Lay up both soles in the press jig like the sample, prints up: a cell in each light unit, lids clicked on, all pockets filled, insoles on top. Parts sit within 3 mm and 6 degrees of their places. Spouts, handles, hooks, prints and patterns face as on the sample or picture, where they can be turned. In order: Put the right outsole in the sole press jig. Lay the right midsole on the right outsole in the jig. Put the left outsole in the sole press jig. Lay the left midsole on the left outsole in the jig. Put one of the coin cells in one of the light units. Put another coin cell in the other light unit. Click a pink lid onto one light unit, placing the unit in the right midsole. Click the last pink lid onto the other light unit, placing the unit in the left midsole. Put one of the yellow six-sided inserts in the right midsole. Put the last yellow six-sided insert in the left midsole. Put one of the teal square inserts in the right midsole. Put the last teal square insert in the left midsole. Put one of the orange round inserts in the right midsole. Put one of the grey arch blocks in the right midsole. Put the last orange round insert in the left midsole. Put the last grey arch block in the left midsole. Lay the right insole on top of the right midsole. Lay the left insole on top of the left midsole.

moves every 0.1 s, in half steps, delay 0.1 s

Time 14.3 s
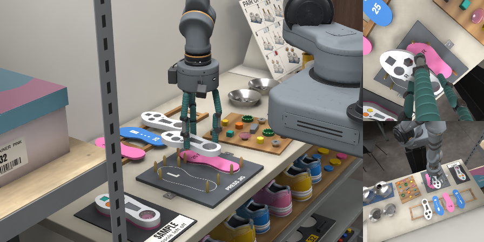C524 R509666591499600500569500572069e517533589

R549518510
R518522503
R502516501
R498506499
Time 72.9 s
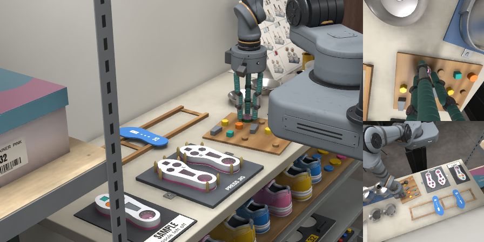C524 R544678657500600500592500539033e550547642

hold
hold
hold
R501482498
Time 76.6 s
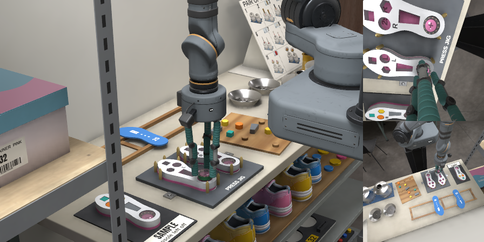C524 R509671561500600500596500526033e518539565

R498506501
R500508500
R500508500
R500508500
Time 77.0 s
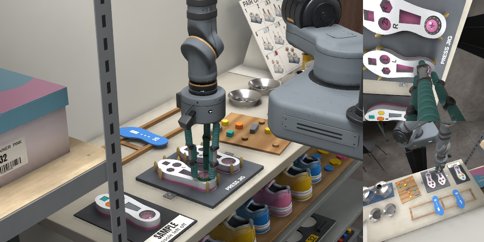C524 R509673562500600500596500526033e517540565

R500510500
R499510502
hold
R500500500499500502510
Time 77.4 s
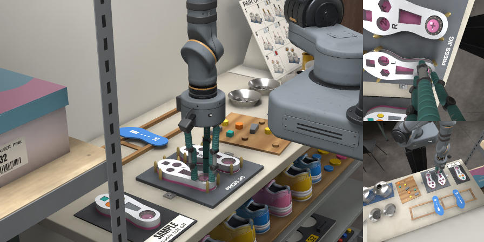C524 R509675562500600500596500526033e517542565

R500500500500500500508
hold
hold
hold
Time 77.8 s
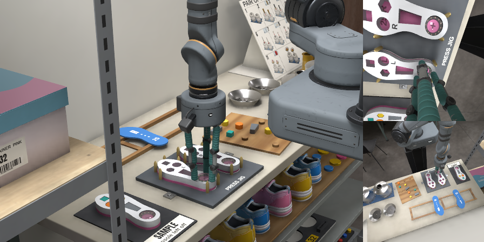C524 R509675562500600499596500526033e518542565

hold
hold
hold
hold
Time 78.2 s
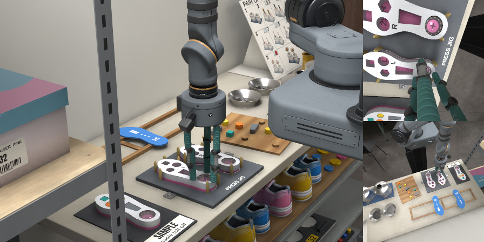C524 R509675562500600500596500526041e518542565

hold
R501486502
R507470510500498500486
R523470536500492500500
R541482560500484500500
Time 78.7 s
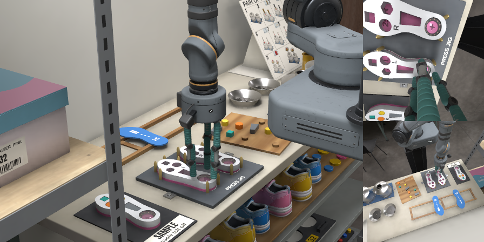C524 R510671563500600499596500527041e519539566

R549490570500474500500
R547496568500466500500
R544500565500462500500
R542502564500462500500
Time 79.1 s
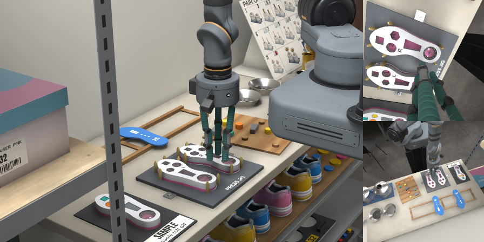C524 R519669577500600499590500544027e528536578

R544502565500462500500
R544500565500462500500
R544500565500462500500
R542500564501462498500
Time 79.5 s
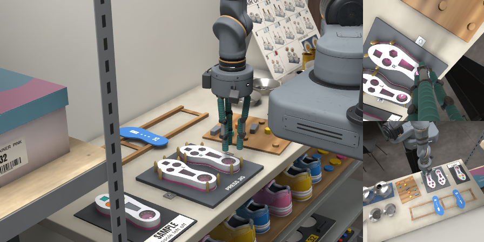C524 R528669591499600499573501568027e538536590

R542502564502462499500
R542502564502462501500
R544500563500462500500
R546500563500464500500
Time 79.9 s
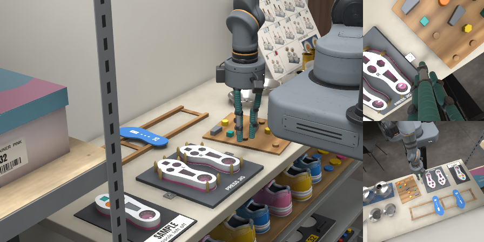C524 R537669605500600499551501586027e547536602

R542502564500464500500
R542502564501462498500e545504546
R544502565502462501500
R544504563502464501500e550510537
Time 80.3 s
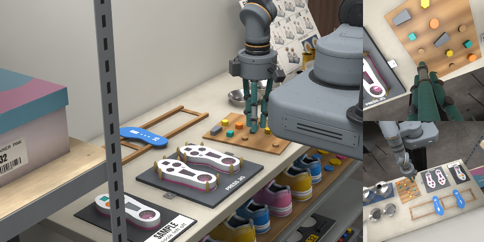C524 R546669619500600499525501597027e558537612

R543512562500474500500
R538520557501484498500
R523526536
R506524514502498501500
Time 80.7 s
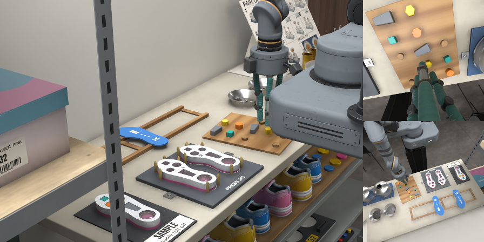C524 R556671632500600499505501600027e566540621

R500514500
hold
R500500500
hold
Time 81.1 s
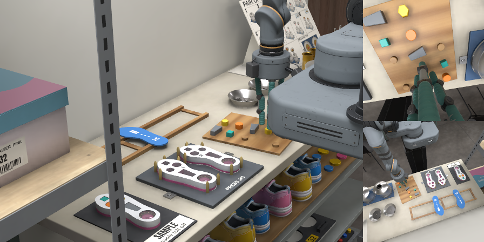C524 R557674634500600500504500600027e566543624

hold
hold
R498510499
R498518501500498500500
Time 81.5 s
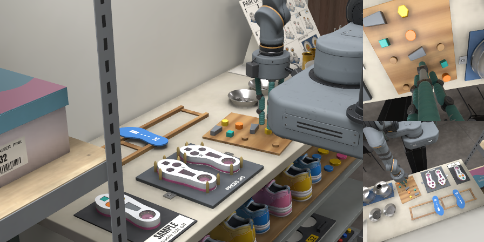C524 R557675634500600500504500600027e566543624

R498518501
R499512502500500500486
hold
R500502500
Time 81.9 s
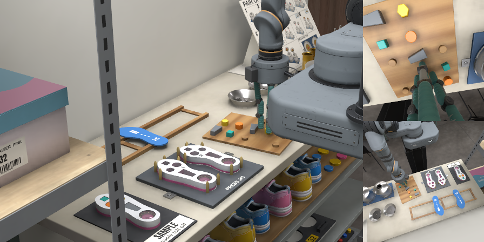C524 R556678634500600499503501600027e565546625

hold
hold
hold
hold
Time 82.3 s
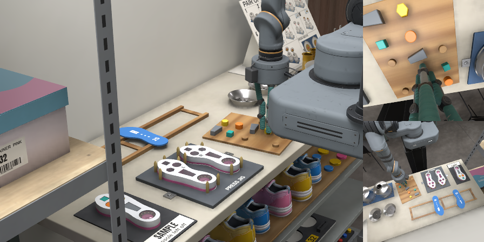C524 R556678634500600499504500600017e565546625

R500486500
R497470497
R482454484500498500500
R461446470500494500500
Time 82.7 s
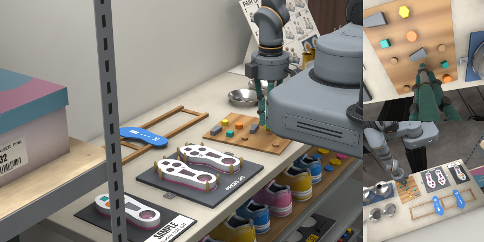C524 R556674634500600500504500600017e566543624

R438460455501486498500
R423484443499480498500e448486450
R415498440498476499500
R416500438499474502500
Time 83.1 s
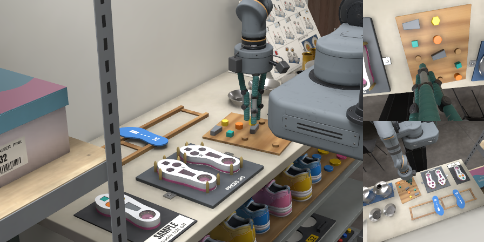C524 R542667623501600500492500600017e559537614

R416500438499472502500
R416500438500472500500
R415500440500474500500
R419502441498476501500
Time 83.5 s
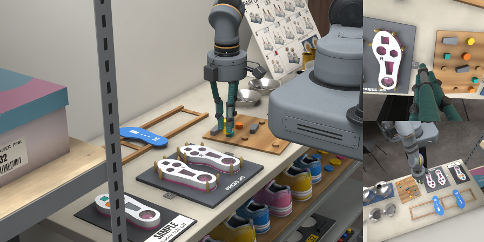C524 R523667610501600500472500596017e545537604

R429508449498482501500
R443514459499490502500
R467520476
R488522492
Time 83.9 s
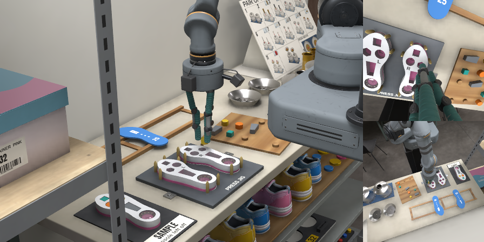C524 R509669599501600500461500592017e533540596

R500514500
hold
hold
hold
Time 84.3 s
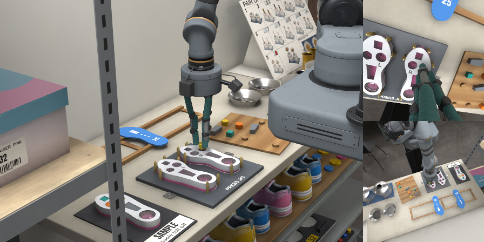C524 R509671599500600500461500592017e531543596

hold
R500500500500498500500
R500502500500496500500
R500506500
